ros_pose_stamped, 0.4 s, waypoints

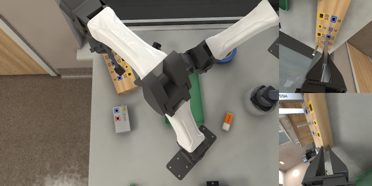R 363 250 35, 35 74 -58, -25 -52 -82, 17. L 492 260 120, 24 -24 -94, 41 90 -13, 9. Camera 161 441 812, 21 -20 -96, -72 -69 -1
right_pose: {position: {x: 0.3629, y: 0.2502, z: 0.0349}, orientation: {x: -0.866, y: 0.196, z: -0.102, w: 0.449}}
right_gripper: {position: 0.0165}
left_pose: {position: {x: 0.4922, y: 0.2602, z: 0.1199}, orientation: {x: 0.201, y: 0.965, z: -0.095, w: 0.142}}
left_gripper: {position: 0.0093}

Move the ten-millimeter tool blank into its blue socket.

right_pose: {position: {x: 0.3629, y: 0.2501, z: 0.0349}, orientation: {x: -0.866, y: 0.196, z: -0.102, w: 0.449}}
right_gripper: {position: 0.0160}
left_pose: {position: {x: 0.4887, y: 0.2631, z: 0.1131}, orientation: {x: 0.201, y: 0.965, z: -0.095, w: 0.141}}
left_gripper: {position: 0.0000}
